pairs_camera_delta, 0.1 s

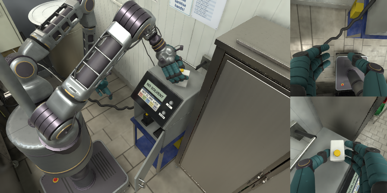R 238 -143 1270, 62 65 45, -31 72 -62, 51, tips 0 -44 232, 37 35 235, 0 35 235, -37 35 235. L -330 -19 1677, 19 59 78, 65 51 -55, 71, tips 0 51 232, 37 -48 235, 0 -48 235, -37 -48 235. Camera 2083, 3 -64 -77

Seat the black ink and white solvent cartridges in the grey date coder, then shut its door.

R: position x=-3 y=+1 z=+3 rotation rx=-2.4 ry=+5.1 rz=-3.0 grip=+25 thumb thumb_x=+0 thumb_y=-14 thumb_z=-1 index index_x=+0 index_y=+16 index_z=+0 middle middle_x=+0 middle_y=+15 middle_z=+0 ring ring_x=+0 ring_y=+15 ring_z=+0 | L: position x=+0 y=+0 z=+0 grip=+1 thumb thumb_x=+0 thumb_y=+0 thumb_z=+0 index index_x=+0 index_y=-1 index_z=+0 middle middle_x=+0 middle_y=+0 middle_z=+0 ring ring_x=+0 ring_y=-1 ring_z=+0
